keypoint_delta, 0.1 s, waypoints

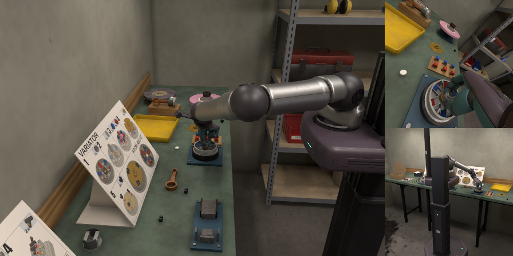R 55 643 1148, 0 100 4, 35 -4 93, 13, tips 14 34 124, 23 62 125, 6 62 125, -10 43 56, -22 41 51. Base. Camera 709, 0 44 90, 100 0 0

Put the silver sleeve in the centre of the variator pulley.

R500499501497500490503501505t500495500i500504500m500504500r500500501l501499500 B500500500
